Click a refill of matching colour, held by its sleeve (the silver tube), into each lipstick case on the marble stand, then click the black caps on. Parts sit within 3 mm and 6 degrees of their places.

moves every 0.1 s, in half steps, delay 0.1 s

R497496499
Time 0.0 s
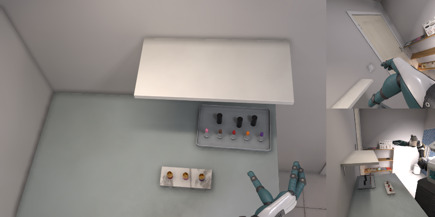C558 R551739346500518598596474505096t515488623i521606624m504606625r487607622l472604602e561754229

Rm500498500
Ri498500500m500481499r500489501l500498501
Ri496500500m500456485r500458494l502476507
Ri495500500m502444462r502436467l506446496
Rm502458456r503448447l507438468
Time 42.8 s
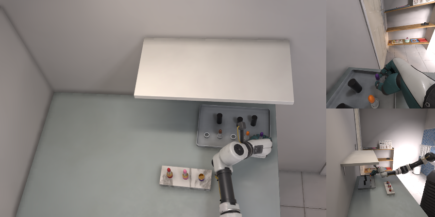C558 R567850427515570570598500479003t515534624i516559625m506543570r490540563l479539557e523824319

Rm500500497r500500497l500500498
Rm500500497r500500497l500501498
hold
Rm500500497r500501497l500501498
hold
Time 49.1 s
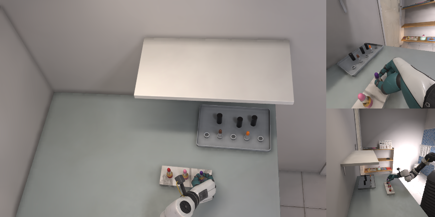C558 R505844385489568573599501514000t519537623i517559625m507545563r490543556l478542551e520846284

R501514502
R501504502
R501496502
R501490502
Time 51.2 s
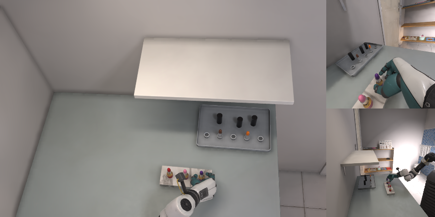C558 R505843385489570571599502514018t516524624i515570625m507543573r490540565l478539559e520846285

R502452532
R520442559503498501500
R544446579503496501500
R566454585504494500500
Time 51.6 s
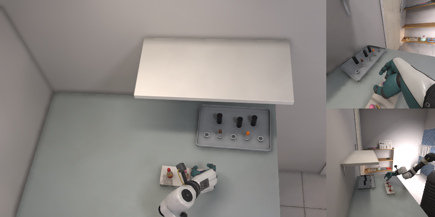C558 R509834396488569571599502515021t515522624i515571625m506543574r490540565l478539559e525839296

R578464583504494500500
R586472577504492500500
R590480571504492500500
R594486569504492500500
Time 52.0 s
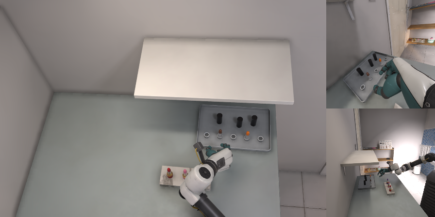C558 R525829412484567572598502520021t515522624i515571625m506543574r490540565l478539559e543819303

R597494568504492500500
R601500566506492500500
R601508562506490500500
R602516557506490500500
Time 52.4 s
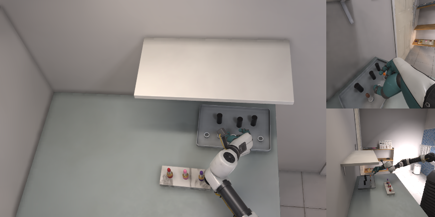C558 R544829425480565573597501526021t515522624i515571625m506543574r490540565l478539559e548809305

R600526554506492500500
R596540549506492500500
R578548541
R551552529504496498500
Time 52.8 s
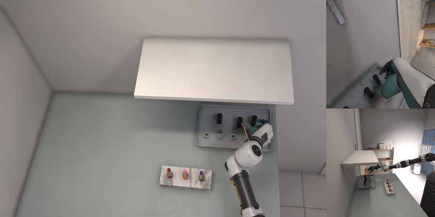C558 R563836436475562574595501531021t515522624i515571625m506543574r490540566l478539559e540814311

R522542517
R507524506502498499500
hold
hold
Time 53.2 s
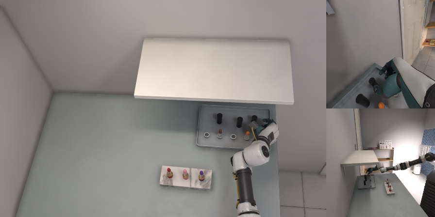C558 R566842439474561575595500532021t515522624i515571625m506543574r490540566l478539559e535816315

hold
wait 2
R498496494
hold
hold
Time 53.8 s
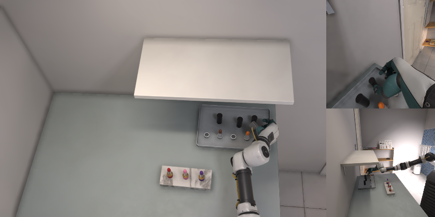C558 R566842438474561575595500532021t515522624i515571625m506543574r490540566l478539559e535817315

hold
R494510516
R490524532i500499500
R483532542t500505499i500495499m500500499l501500499
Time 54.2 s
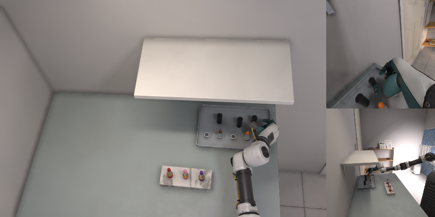C558 R566843440474561575595500532021t515522624i515571625m506543574r490540566l478539559e530817320

R483526533t499500500i499500500m501500500l501500500
R489512515t500504500i500496500
Rt500498501i500501501m500500501
Rt500503500i500496499m499500500
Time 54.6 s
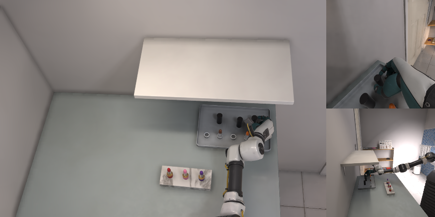C558 R563848447474562574595500533017t515525624i515569625m507543574r490540566l479539559e521816327

Rt500504500i500495500
hold
Rt500504500
Rt500503500i500495500
